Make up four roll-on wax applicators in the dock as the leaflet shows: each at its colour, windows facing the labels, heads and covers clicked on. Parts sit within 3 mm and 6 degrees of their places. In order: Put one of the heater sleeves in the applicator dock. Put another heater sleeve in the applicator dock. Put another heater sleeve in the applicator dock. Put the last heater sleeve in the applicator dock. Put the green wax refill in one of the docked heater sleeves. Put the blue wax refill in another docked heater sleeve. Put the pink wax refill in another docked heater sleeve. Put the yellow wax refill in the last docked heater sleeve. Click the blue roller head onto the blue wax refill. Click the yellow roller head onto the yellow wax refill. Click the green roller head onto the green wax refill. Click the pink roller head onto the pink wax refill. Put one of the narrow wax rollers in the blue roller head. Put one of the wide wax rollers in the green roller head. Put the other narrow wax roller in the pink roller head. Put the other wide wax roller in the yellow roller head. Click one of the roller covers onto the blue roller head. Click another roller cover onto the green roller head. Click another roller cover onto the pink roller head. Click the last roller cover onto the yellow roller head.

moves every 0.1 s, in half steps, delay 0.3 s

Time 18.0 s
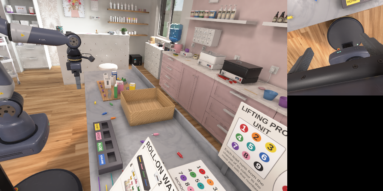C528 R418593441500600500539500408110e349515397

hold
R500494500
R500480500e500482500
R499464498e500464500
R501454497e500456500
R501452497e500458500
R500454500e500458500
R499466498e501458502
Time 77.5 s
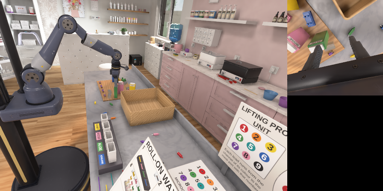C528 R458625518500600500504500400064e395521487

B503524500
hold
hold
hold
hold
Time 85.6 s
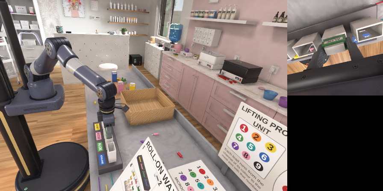C528 R469634390499600500536500407050e404544434

hold
hold
R498470501
R497436504500498500500
R496406515500492500500
R496390533500488500504
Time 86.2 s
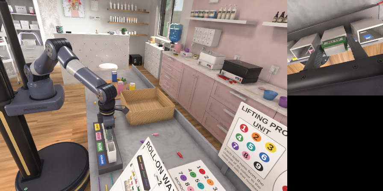C528 R469635390499600500536500407060e404545434

R493392559500486500500
R487406582500482500500
R483426602500480500500
R482444613500480500500
R483462620500480500500
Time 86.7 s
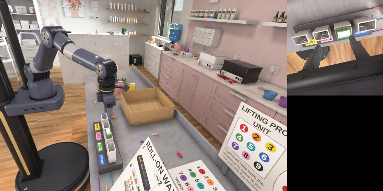C528 R468609400499600499545500411064e399533441

R483472624501478502500
R481480625501476502500
R481488625502474499500
R480494628502474499500
R482498627501474502500
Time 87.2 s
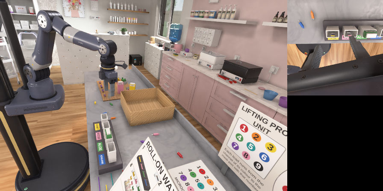C528 R463596431499600499562499421064e388517458

R482502627501472502500
R481506625502472499500
R481510625502472499500
R481510625503472501500
R482512627503470501500
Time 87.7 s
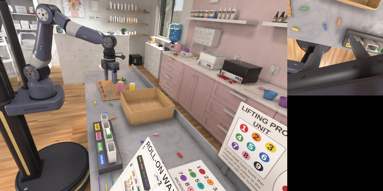C528 R458596466500600499580499440064e379510473

R482514627502470499500
R481518625500470500500
R481518625501472502500
R483518624503472501500
R483518624502472499500
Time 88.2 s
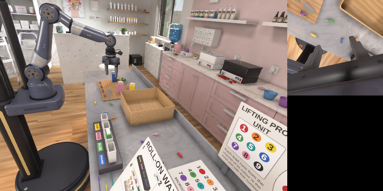C528 R452600501500600499593499464064e376509484

R480518623502472499500
R480520623503472501500
R482520622503474501500
R484520621502474499500
R482520622502474499500
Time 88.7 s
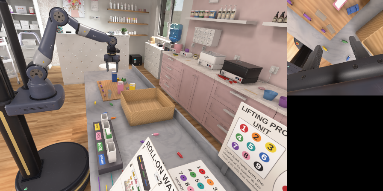C528 R447605536500600499600500491064e379512497

R481522625502476499500
R482524622503478501500
R481524621503478501500
R483524620502480499500
R483528620502482499500
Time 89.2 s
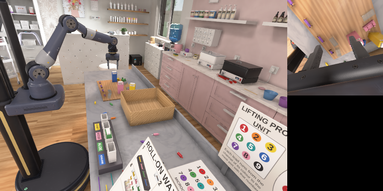C528 R442611570500600499599500515064e383522515

R482532618500484500500
R484534608502486499500
R488538579502490499500
R493536541503494501500
R497522517
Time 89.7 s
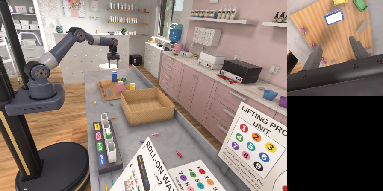C528 R437619604500600499595500532064e387541536

hold
hold
hold
hold
hold
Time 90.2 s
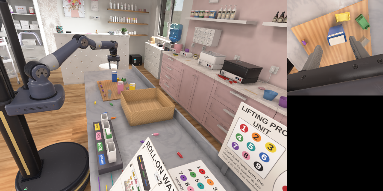C528 R436625613500600500593500536064e388554545

R501498493
hold
hold
hold
R501526497
R505552496
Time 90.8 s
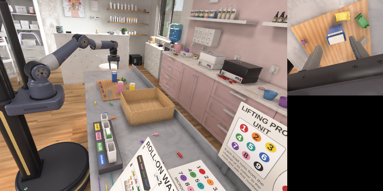C528 R436625612500600500593500536064e388553544

R504556494
R501542497
R497522499
R496506497
R498498496
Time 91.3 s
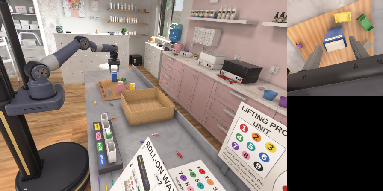C528 R437635612500600500593500536064e389556545

R501498497499500498474
hold
hold
hold
hold
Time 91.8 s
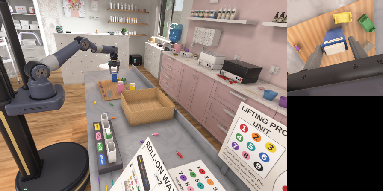C528 R437638612500600500593500536056e389558546

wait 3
R498470496
R499440489501504502500
R504414467500508500500
R509406440500512500500
R512412414500516500500
